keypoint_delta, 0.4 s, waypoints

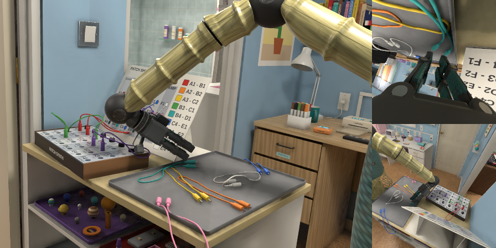R 20 335 1087, 81 53 25, -29 -1 96, 18. Base. Camera 1217, 2 23 97, 100 -8 0

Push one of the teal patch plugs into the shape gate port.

R505520498500501500500501500 B500500500
